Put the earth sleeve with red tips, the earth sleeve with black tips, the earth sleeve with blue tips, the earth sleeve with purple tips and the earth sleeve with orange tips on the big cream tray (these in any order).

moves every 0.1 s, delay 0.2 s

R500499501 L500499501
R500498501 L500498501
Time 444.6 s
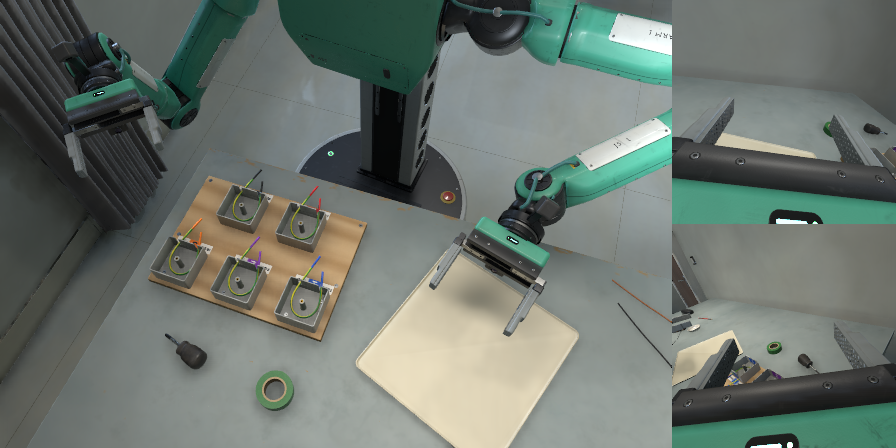C560 R407660373538507408407503462110e390735472 L537684320441508419419496559110e651654400

R500495502e500496500 L500494501e499497499
R500490502e501491501 L500490502e499491499
R500485502e501486500 L500485502e499487499
R500482501e500483500 L500482501e499484499
R499478501e499480499 L500478501e499481499
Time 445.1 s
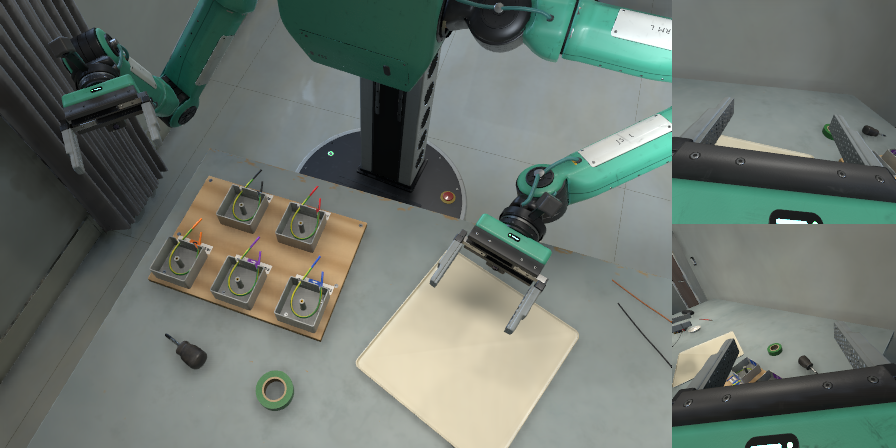C560 R407657373538507408407503462110e390733472 L537681320441508419419496559110e651652400

R499475502e498477497 L500474501e500480500
R500475502e498478498 L500475502e500480500
R500477501e499479499 L499477502e499481499
R500479501e500480499 L499478501e499481498
R500481501e501482500 L500480501e499482498
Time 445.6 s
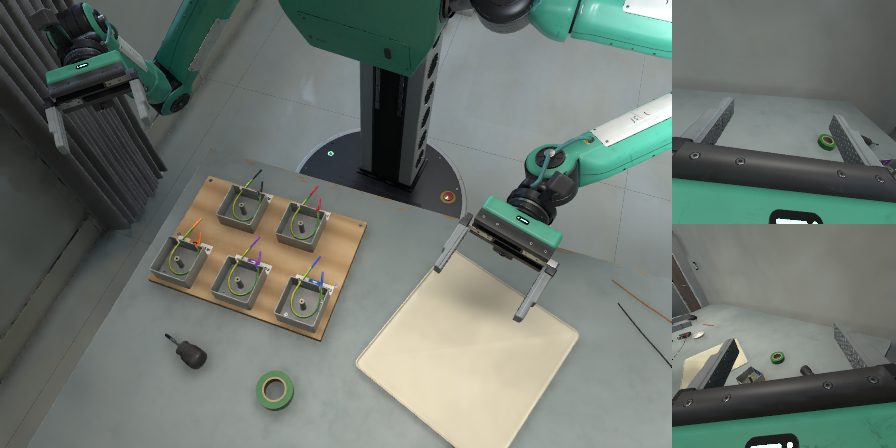C560 R407645373538507408407503462110e389722471 L537669320441508419419496558110e652641401

R500480502e501481500 L500480501e500482499
R500479502e500480500 L500479502e499481499
R499480502e500481500 L500480502e499481498
R499481501e501482500 L500480501e499482498
R500480501e500480500 L500479501e499482499
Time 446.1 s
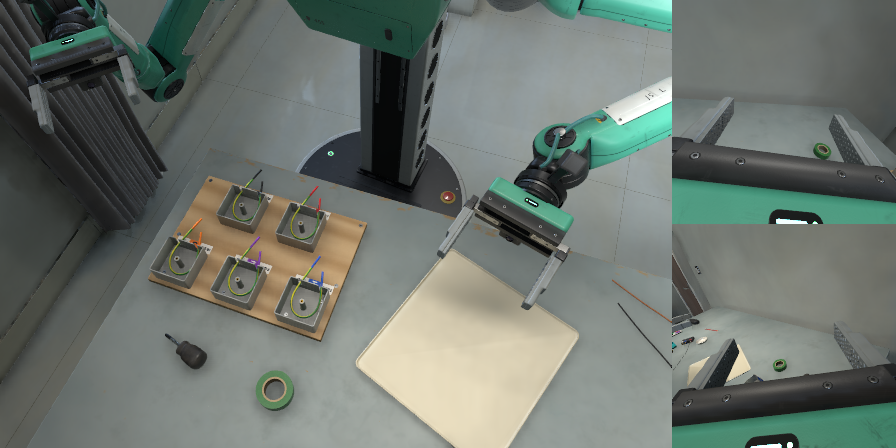C560 R407633373538507408407503462110e389710471 L537657320441508419419496558110e652630401

R500480501e500480500 L500479501e499482499
R500478502e500480499 L500478502e499481499
R500479502e501481500 L499480502e499482498
R500479502e501480500 L499479502e499481498
R499479502e500480500 L500478501e499481499
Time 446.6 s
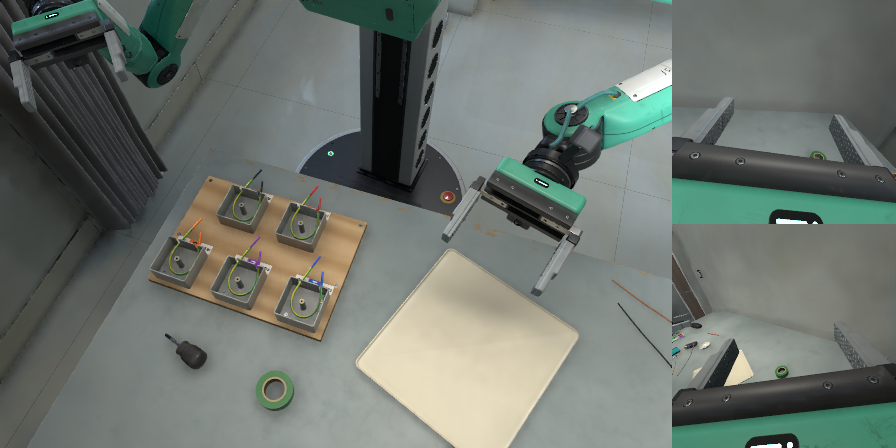C560 R407622373538507408407503462110e389699471 L537646320441508419419496558110e652619401

R499480501e500481500 L500480501e499481499
R500481501e501481500 L500480502e499482498
R500479502e501480500 L500479502e500481499
R500478502e500479500 L500477501e499480499
R500479502e500480500 L500479501e499481498
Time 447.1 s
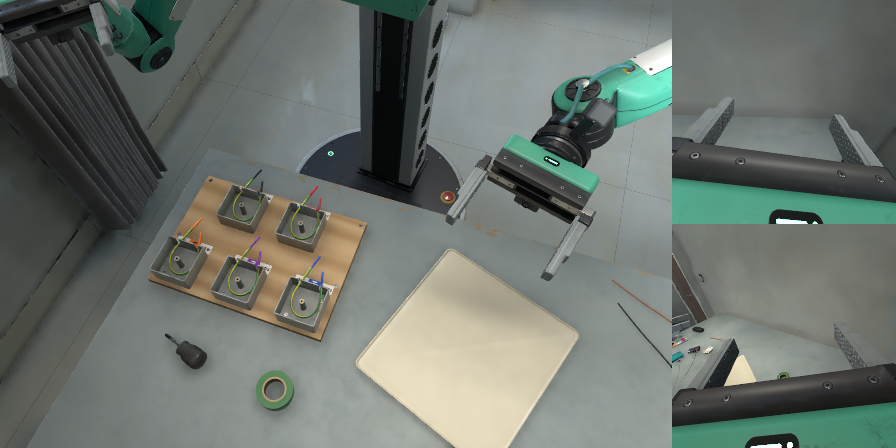C560 R407611372538507408407503462110e389688471 L537635320441508419419496558110e652608401

R500480502e500481500 L500480502e499482499
R499479501e500480499 L500479502e499482499
R499480501e501481500 L500479501e499482498
R500483502e503482502 L499482501e499482497
R500487502e503486504 L500487502e499485497
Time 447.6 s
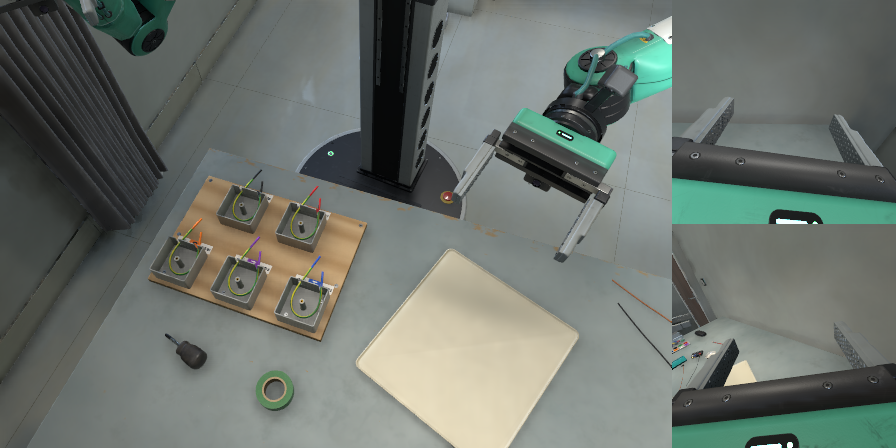C560 R407599372538507408407503462110e389675471 L537623320441508419419496558110e652594401

R500491502e502491502 L500491502e499491498
hold
hold
hold
hold
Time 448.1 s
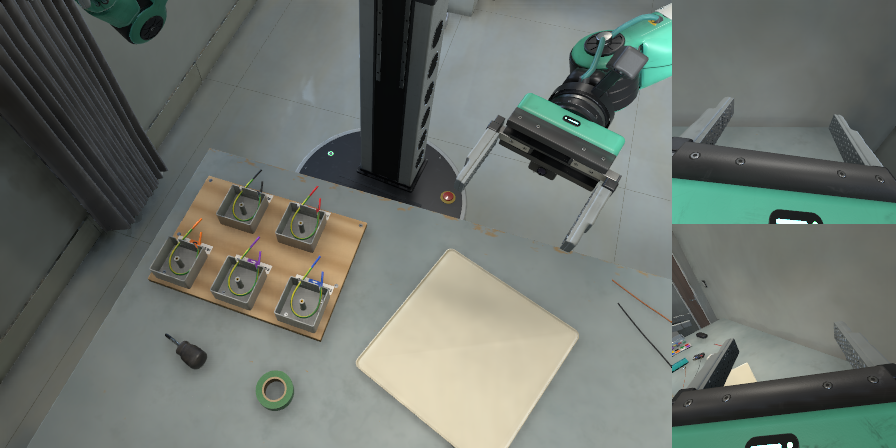C560 R407596373538507408407503462110e390670473 L537619320441508419419496559110e651590400

hold
L493509507502499498460
L486521513504499497460
R499499501 L480531518505499496460
L476536521506498495460
L474539523507498495460
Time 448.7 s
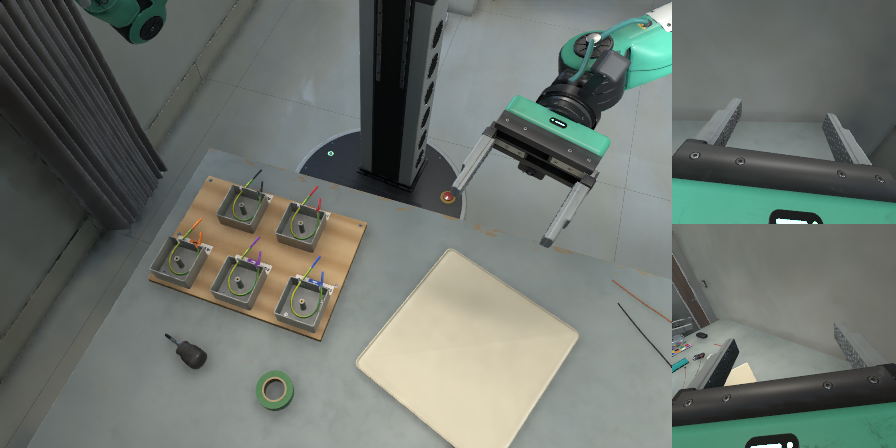C560 R407595373538507408407503462110e390670473 L533626323443513419418496557071e649595395

L474539523507498495473
L475539523507498495500
L475539523507498495500
L475538523507498495500
L475538523507499495500
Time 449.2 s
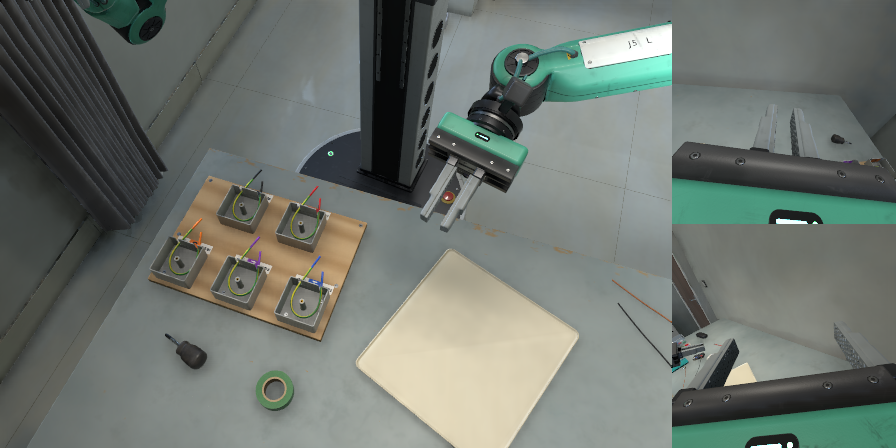C560 R407595372538507408407503462110e390670473 L520646333447527420416496554016e640612384

L475539523507499495500
L475539523507498495500
L475539523507498495500e463536490
L475538523507498495500
L475538523506498495500
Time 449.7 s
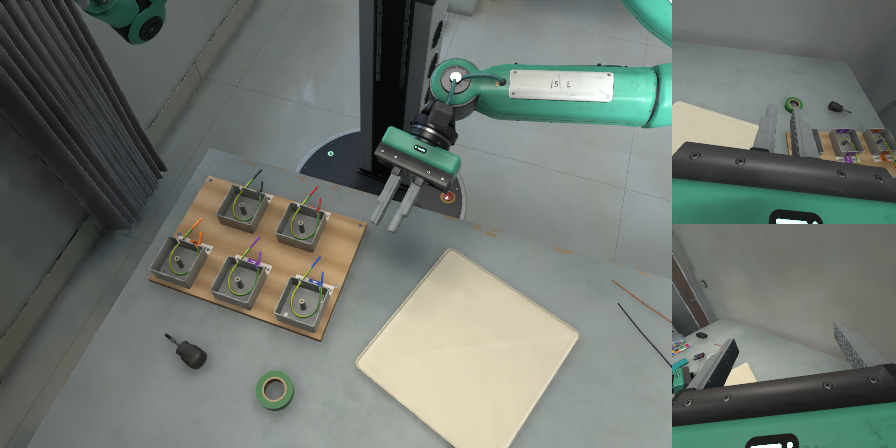C560 R407595373538507408407503462110e390670473 L505668345453542423414497551016e623635376

L475539523507498495500
L476538523507498495500
L476538523507499495500
L478535522507499495500
L481532520507498495500
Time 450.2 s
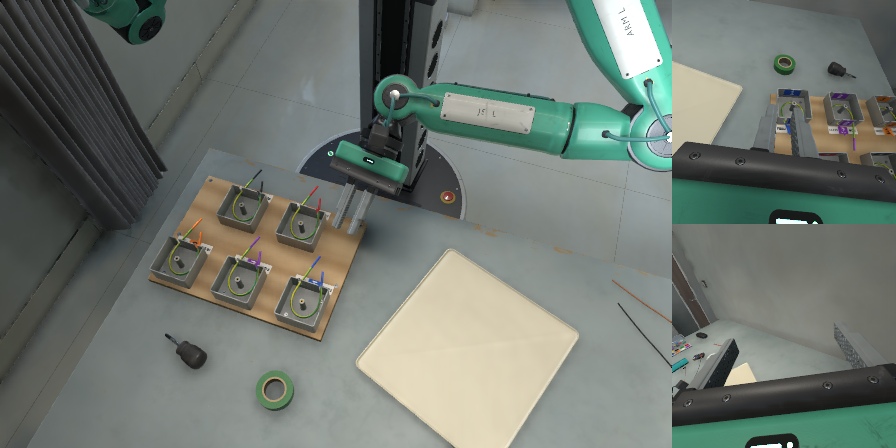C560 R407595373538507408407503462110e390670473 L491690357460556428412499547016e603653374

L484526516506498496500
L489518512505499497500
L495509507
hold
hold
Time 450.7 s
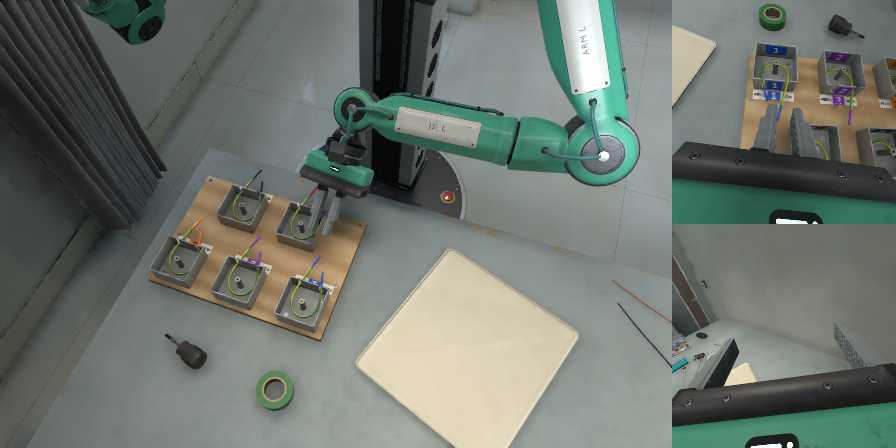C560 R407595373538507408407503462110e390670473 L480706366467567434411500545016e588664377

L501499500
hold
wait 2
L501498501
hold
hold
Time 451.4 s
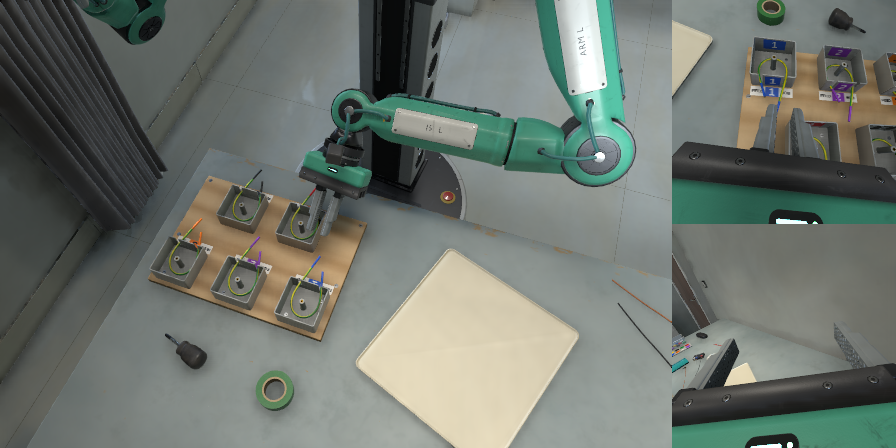C560 R407595373538507408407503462110e390670473 L480707367467568434411500545016e588665378

hold
L495508491
L490517482
L488522478
L489524478
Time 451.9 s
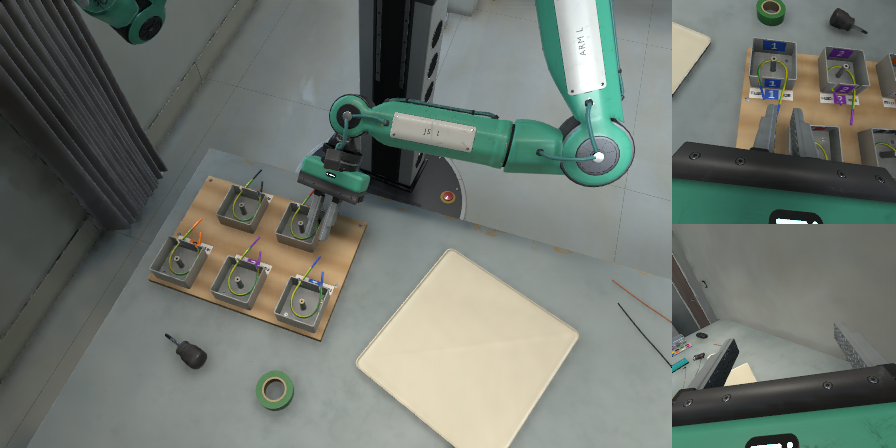C560 R407595373538507408407503462110e390670473 L478709364467568434411500545016e587665377

L492522484
L496519492
L499513497
L500506499
L500502500
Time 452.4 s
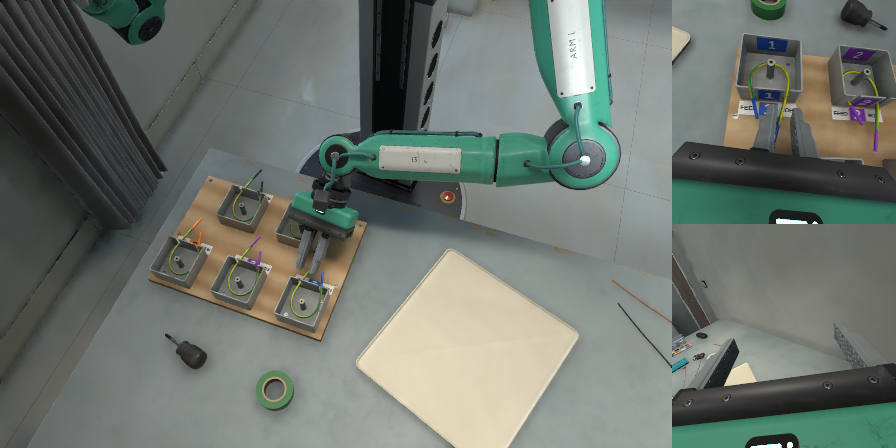C560 R407595373538507408407503462110e390670473 L474722355467568434411500545016e582666377

hold
hold
L501499501500500500484
hold
hold
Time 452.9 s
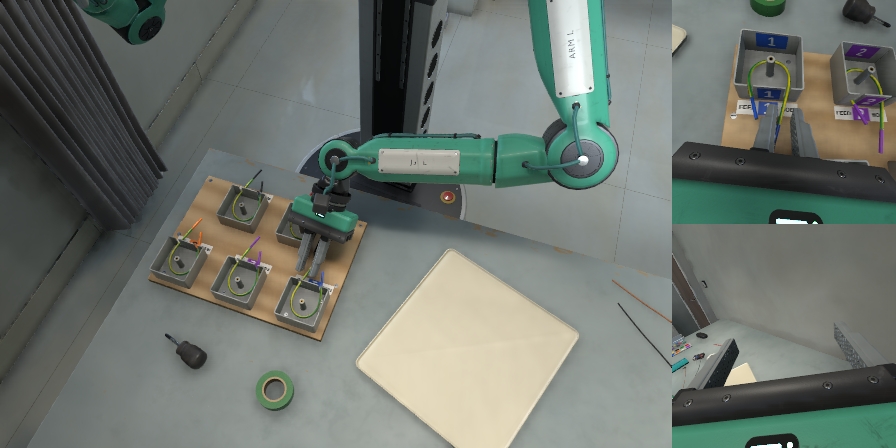C560 R407595373538507408407503462110e390670473 L474723354467568434411500545010e582667378

hold
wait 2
L501491500
L501482500
L502474500
L503468500
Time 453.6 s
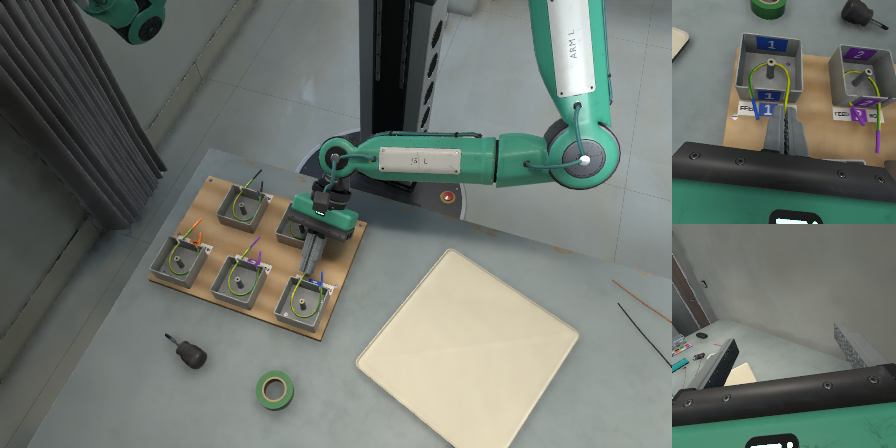C560 R407595373538507408407503462110e390670473 L474720354467568434411500545002e583666377

L506462498
L509459496499499501500
L509464496498499501500
L508471496
L505484498
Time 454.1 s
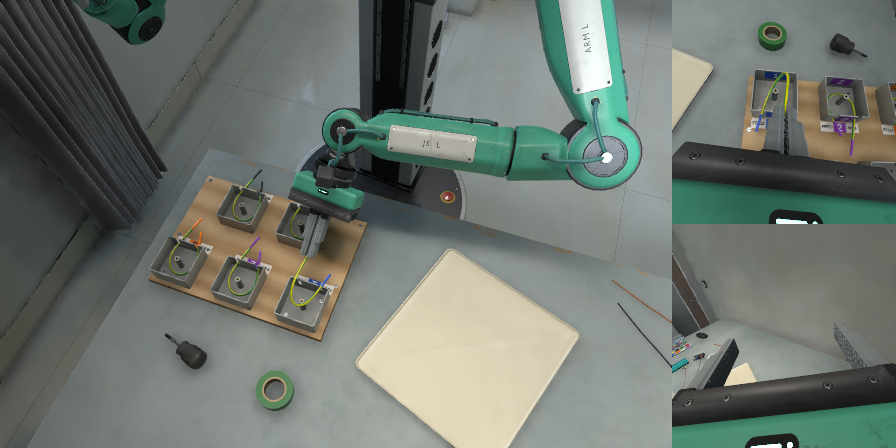C560 R407595373538507408407503462110e390670473 L477701353467567434410500544002e586660373

hold
hold
hold
hold
hold
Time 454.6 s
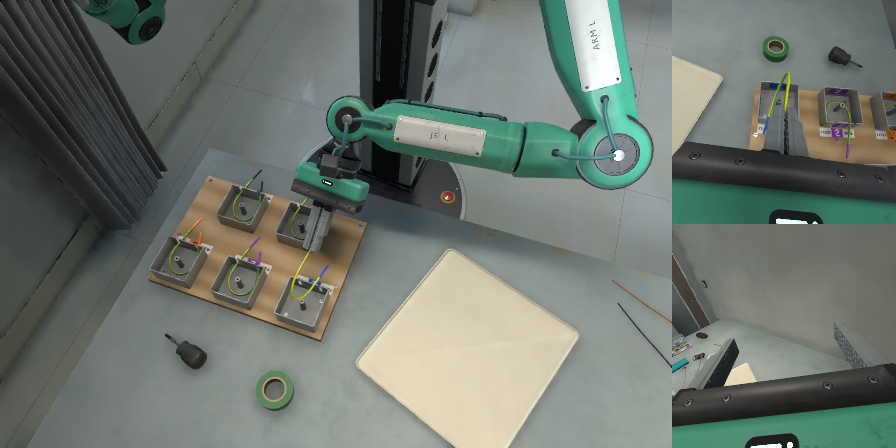C560 R407595373538507408407503462110e390670473 L478696352467567433410500544002e588658371

hold
L514498497
L529497492
L540497487
L546498485
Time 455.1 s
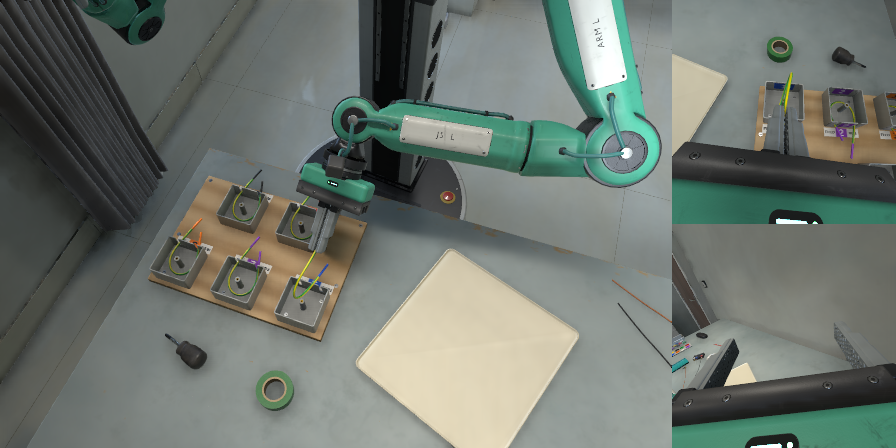C560 R407595373538507408407503462110e390670473 L483695351467567433410500544002e590657371

L549499484499499500500
L549499483
L548499483
L548499483
L548499483
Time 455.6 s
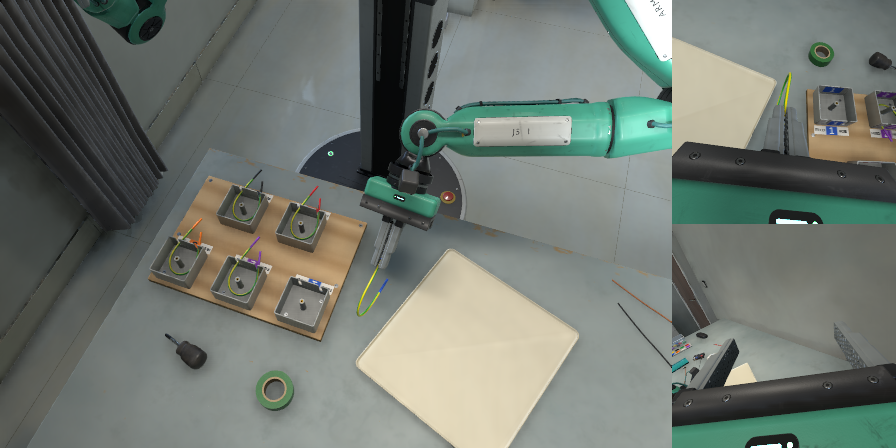C560 R407595373538507408407503462110e390670473 L509695343468566432410500543002e615643375

L548501484499499501500
L548503483
L547506484
L546512484
L545517485
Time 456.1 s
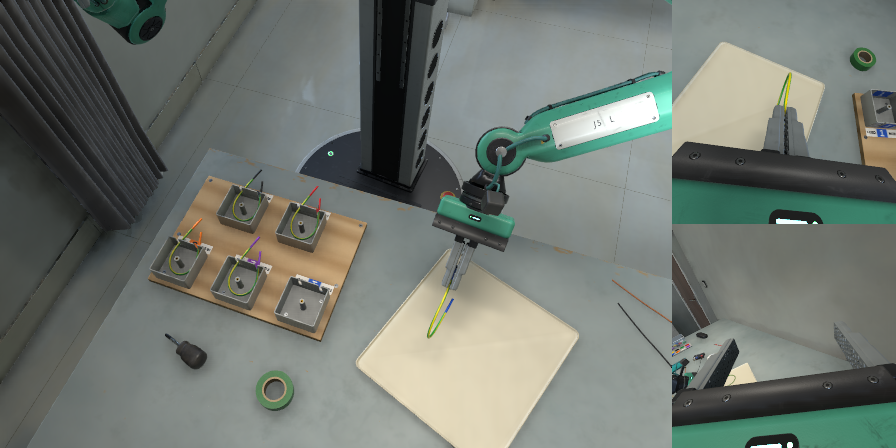C560 R407595373538507408407503462110e390670473 L536696334468565431409500543002e636624384

L543521485
L540525486499499500500
L536528487
L533529488
L527527489
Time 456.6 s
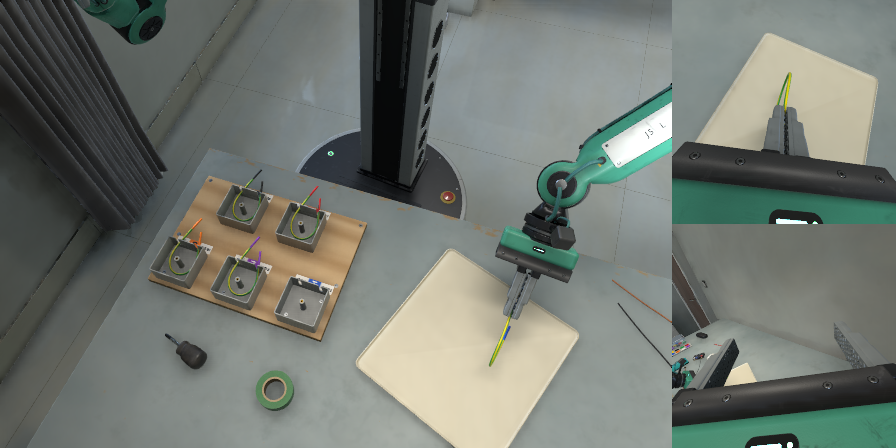C560 R407595373538507408407503462110e390670473 L562710325468565431409500542002e644613391

L522525491
L517521493
L514517495
L510512496
L506507498e497504497
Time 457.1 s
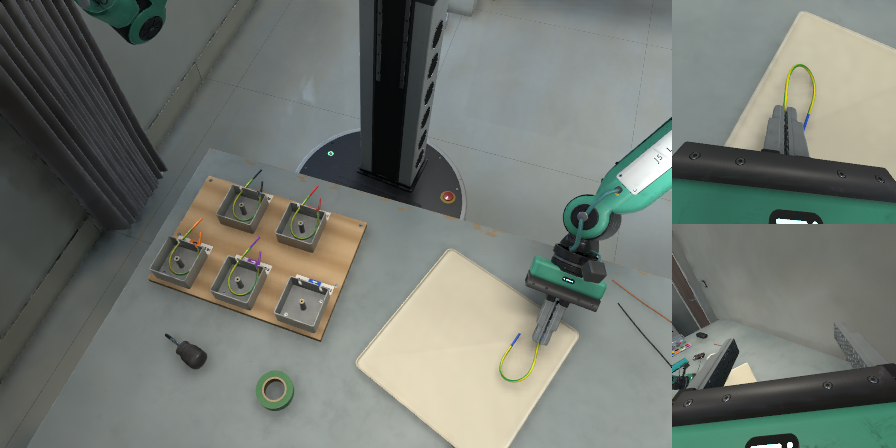C560 R407595372538507408407503462110e390670472 L573723320468565431409500542002e644617392

L502502499
hold
L500499502
hold
L500499502500499500514
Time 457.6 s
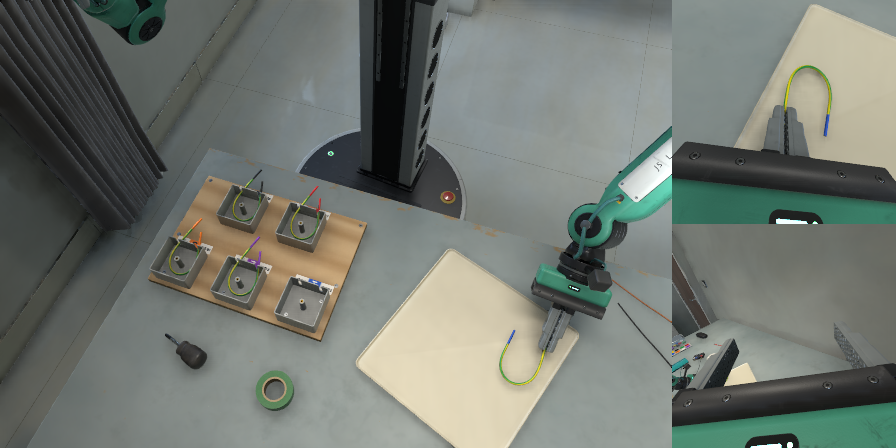C560 R407595372538507408407503462110e390670472 L575726319468565431409500542002e643619391

hold
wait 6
L499498501
hold
hold
hold
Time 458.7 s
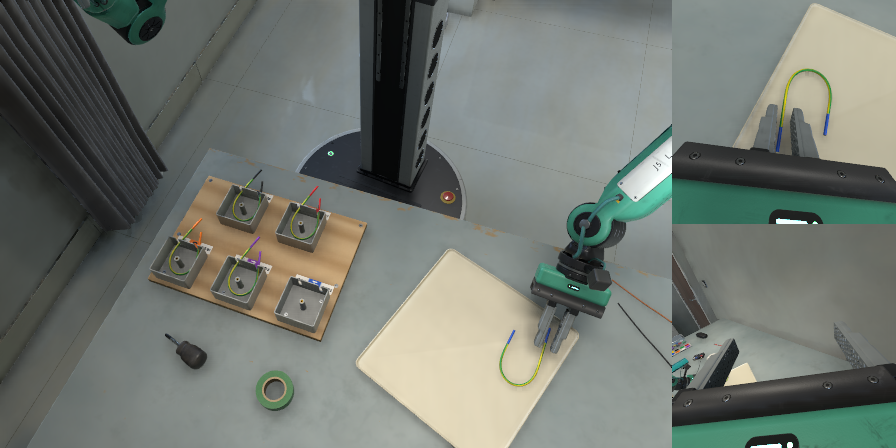C560 R407595372538507408407503462110e389670472 L575726319469565431409500541016e643619391

L497487504
L493475506
L486467509
L478465512
L469471516
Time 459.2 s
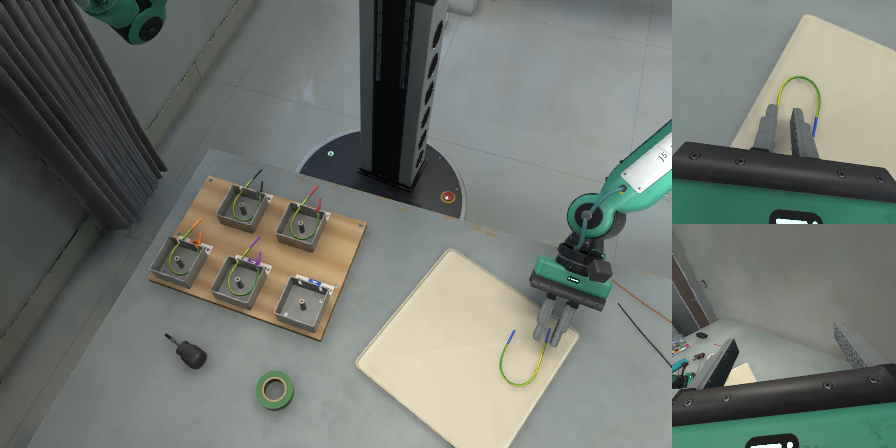C560 R407595372538507408407503462110e390670472 L572717321469565431409500541016e645613392

L460478520500501500500
L455487522
L453493523
L453497523501500500500
L453497523
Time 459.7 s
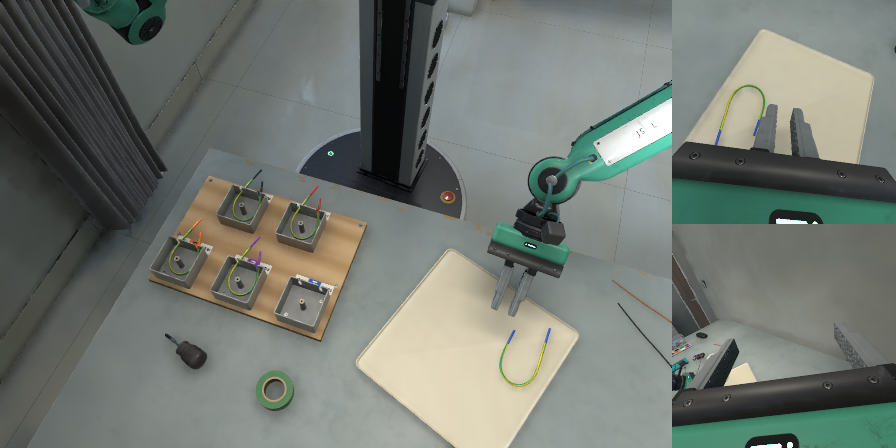C560 R407595372538507408407503462110e390670472 L550707331468565431409500542016e641618389

L453497523500501499500
L453498524e471533486
L452498524
L452498524
L454498523501500500500
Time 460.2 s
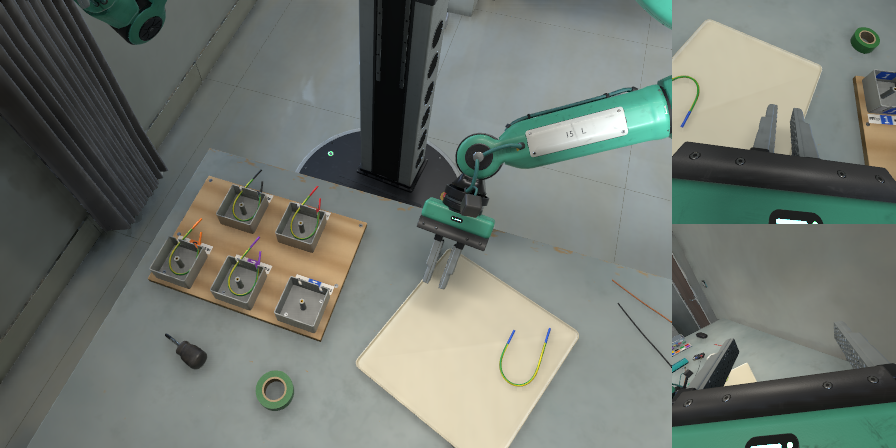C560 R407595373538507408407503462110e390670473 L523706343468566432410501543016e627636381

L454498523
L454498523500501500500
L453498523500501500500
L453498524
L453498524
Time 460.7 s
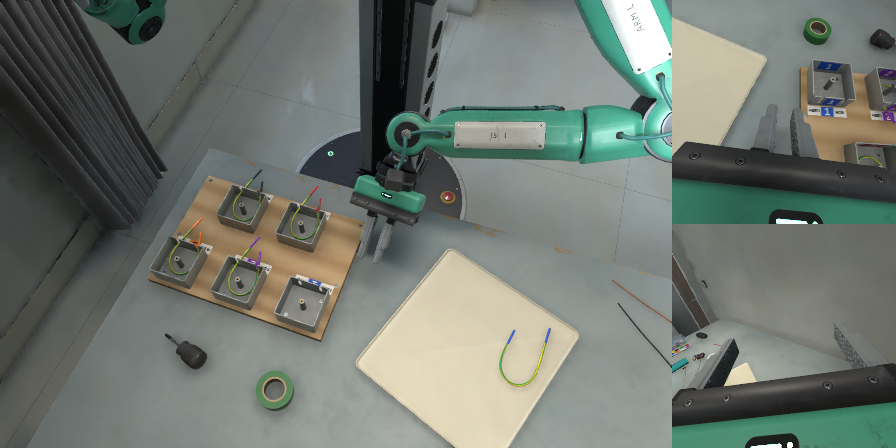C560 R407595373538507408407503462110e390670473 L499705353468567433410501543016e610651378

L453498523501500500500
L454500523501501500500
L455503523
L455506523
L457508521
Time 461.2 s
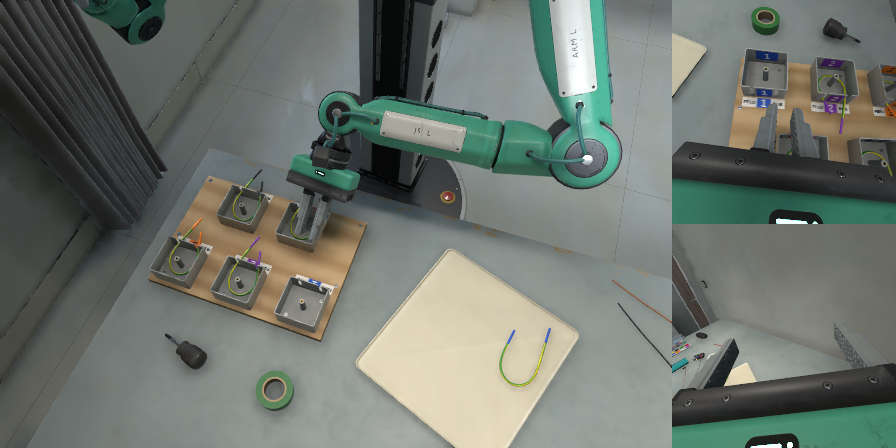C560 R407595373538507408407503462110e390670473 L472705365468567434410500544016e583666378

L461510519501501500500
L470510516
L479508512
L490504507
L498500503
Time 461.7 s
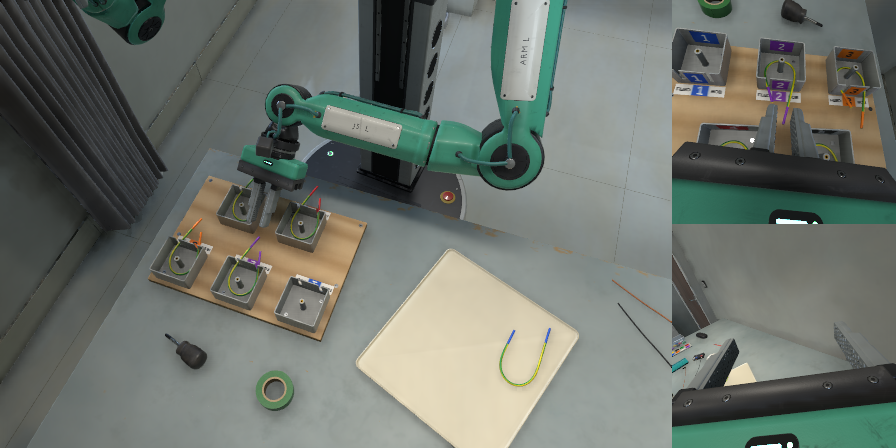C560 R407595373538507408407503462110e390670473 L450711374468568434411500545016e557674384

hold
hold
hold
hold
L502499499
hold
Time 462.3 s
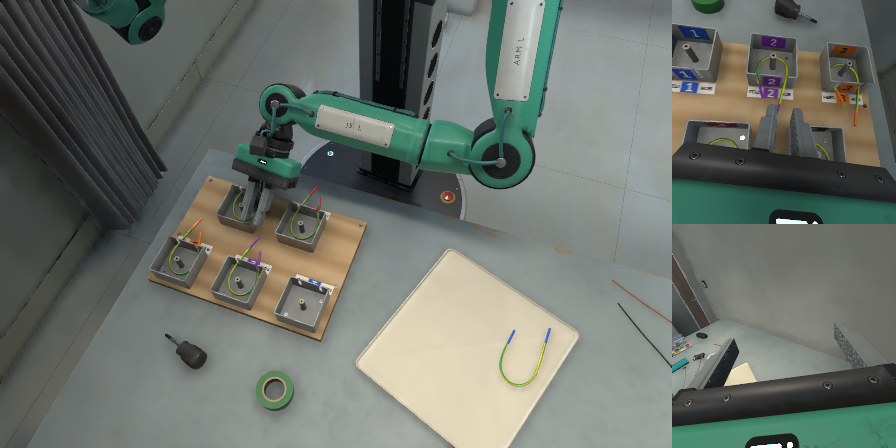C560 R407595373538507408407503462110e390670473 L449711375467568434411500545016e556675384

hold
hold
L494509488
L488518476
L489521479
L494521487
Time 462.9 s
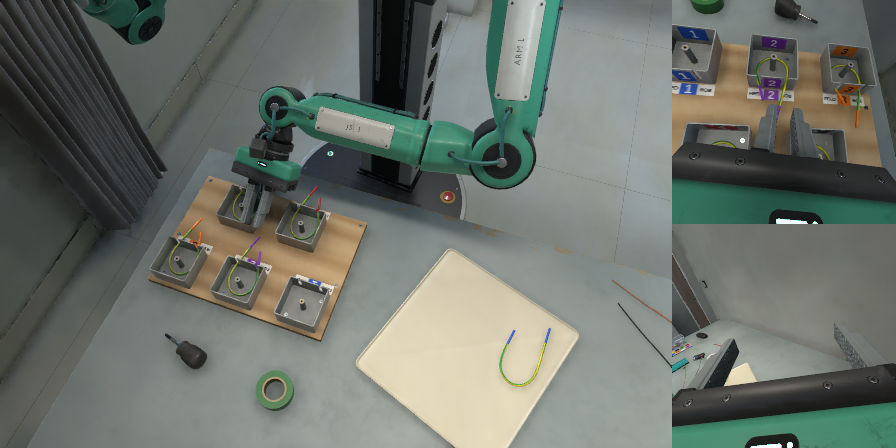C560 R407595373538507408407503462110e390670473 L447714371467568434411500545016e555674383

L498515494
L500508499
L500503501
hold
hold
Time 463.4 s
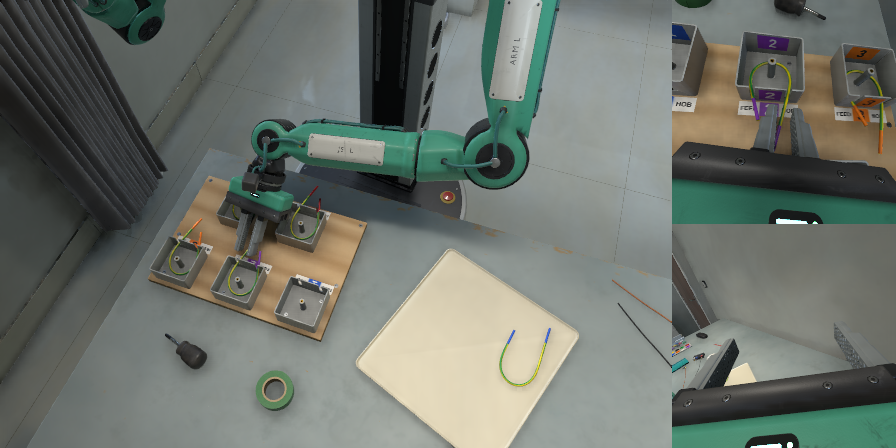C560 R407595373538507408407503462110e390670473 L445722365467568434411500545016e554674384

L501499500500500500484
hold
hold
hold
hold
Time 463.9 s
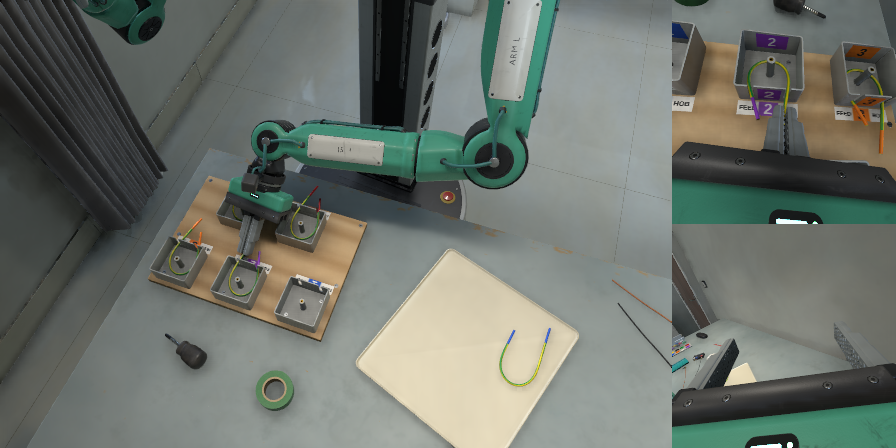C560 R407595373538507408407503462110e390670473 L444723365467568434411500545002e553674384

hold
L502491501
L502482501
L502474500
L503468498
L507462497499500500500
L510459496498500501500
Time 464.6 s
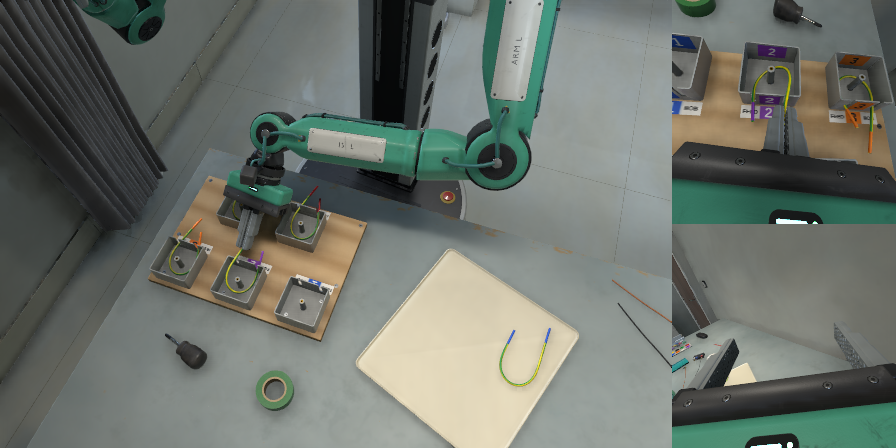C560 R407595373538507408407503462110e390670473 L445714365467568434411500545002e554672381

L510463495498499501500
L508472496
L505485498
L502495500499500500500
hold
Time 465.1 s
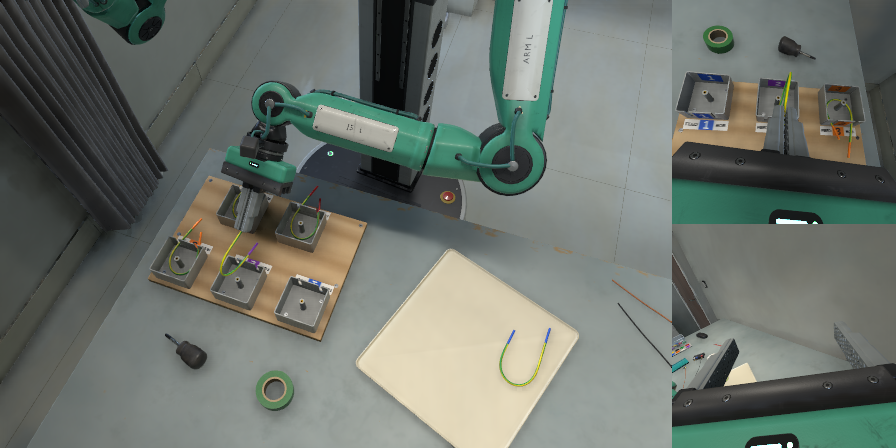C560 R407595373538507408407503462110e390670473 L449696363467566433410500544002e557668376

hold
hold
L501499500
hold
L505498498
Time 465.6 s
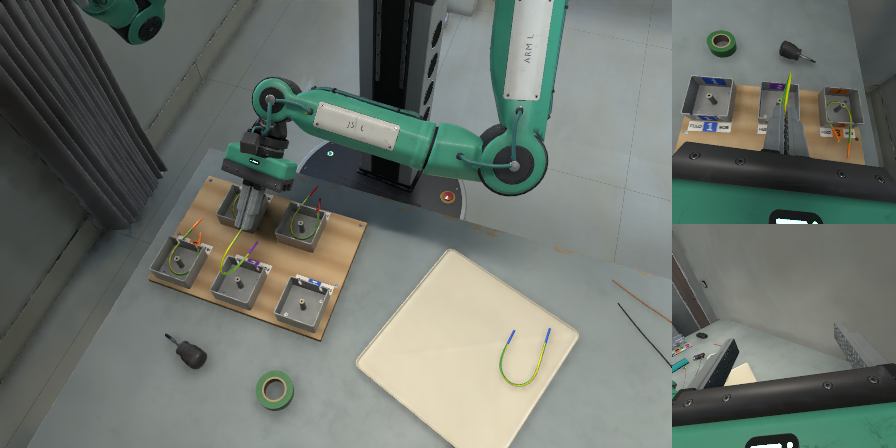C560 R407595373538507408407503462110e390670473 L449696363467566432410501544002e557668376

L516498492
L528497485
L538498478499500500500
L543499474
L545499472
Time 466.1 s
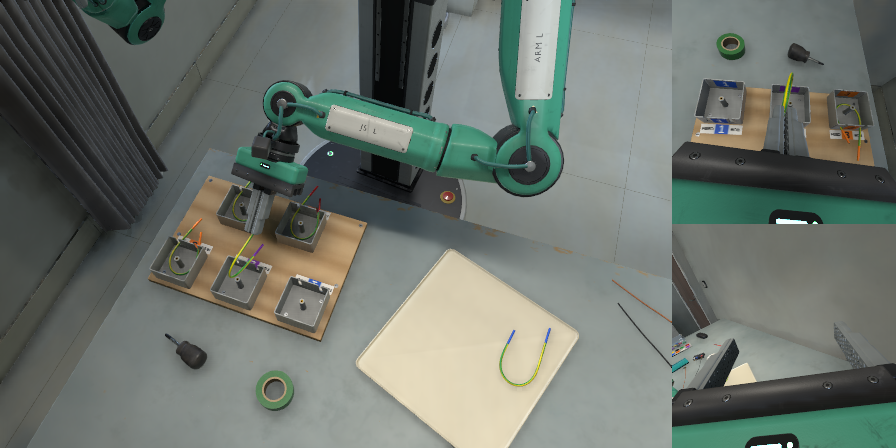C560 R407595373538507408407503462110e390670473 L456695359467566432410501545002e564666374

L544499473500499500500
L543499473
L543499473499499501500
L544499473
L544499473
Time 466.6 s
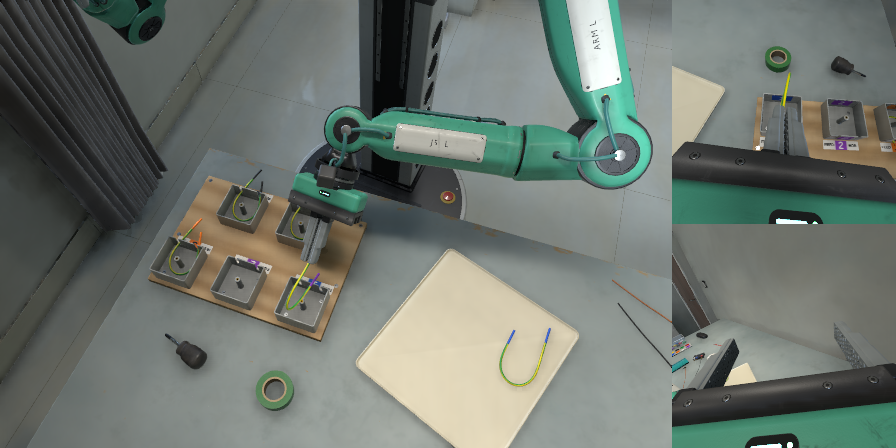C560 R407595373538507408407503462110e390670473 L482695343468565432410501544002e595655372

L543499473
L543501473
L544503473499499500500
L543507474
L542513474
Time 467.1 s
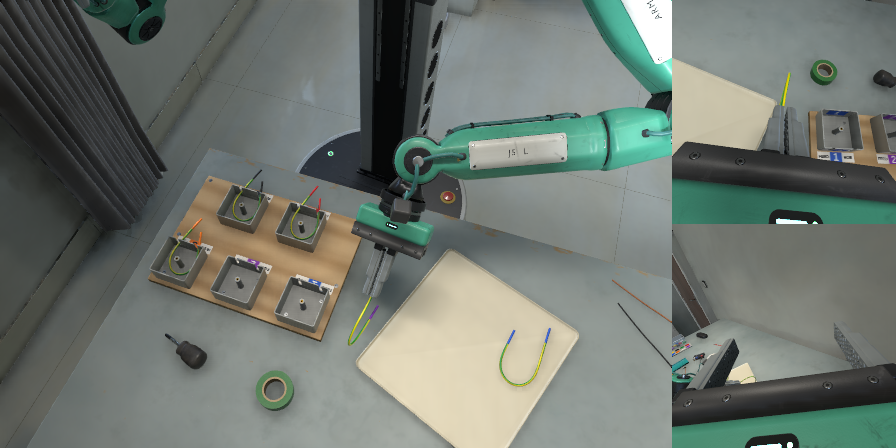C560 R407595373538507408407503462110e390670473 L505695330467565431410501543002e614643374

L540517475
L539522476
L536526478500499501500
L533528481
L529528484
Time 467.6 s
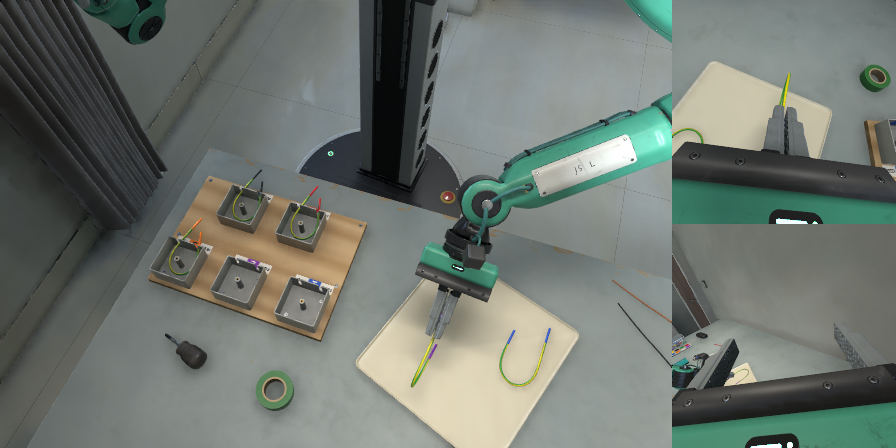C560 R407595373538507408407503462110e390670473 L528704316468564431409501542002e628633380

L525527487499500500500
L521525490
L517521494
L514516495500499500500
L509511497
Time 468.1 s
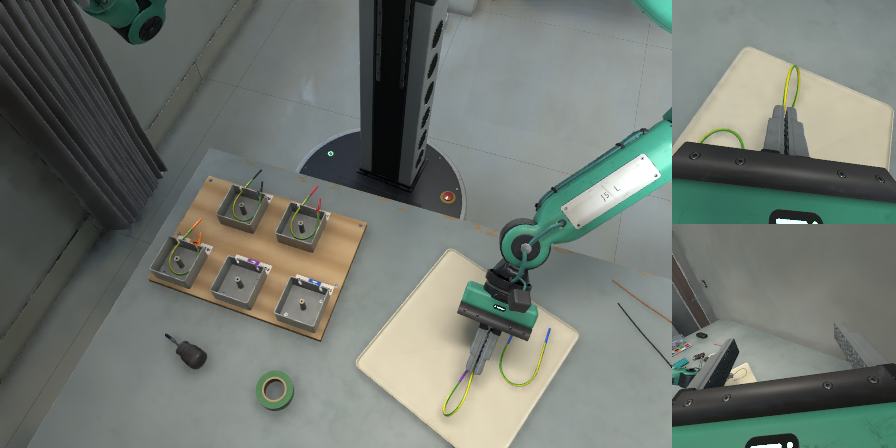C560 R407595373538507408407503462110e390670473 L544720307468564430409500542002e631634383

L505507499
L502502500
hold
hold
hold
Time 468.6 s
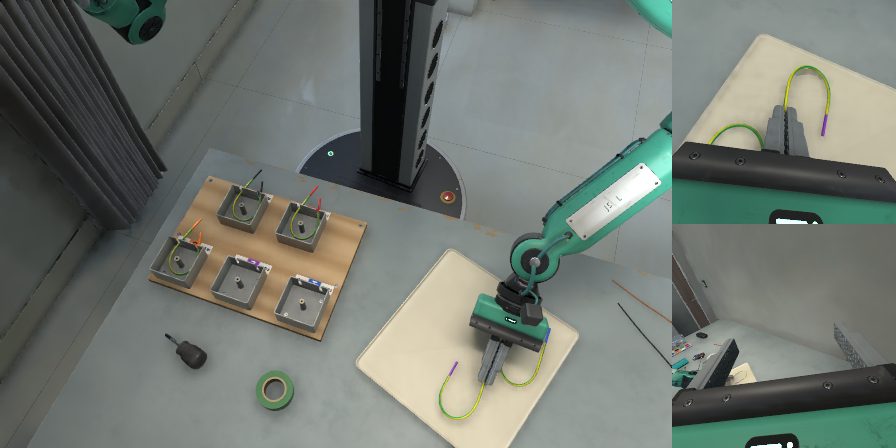C560 R407595373538507408407503462110e390670473 L549726306468564430409500541002e630636385

hold
hold
L499498502
hold
hold
L499499501500500500514
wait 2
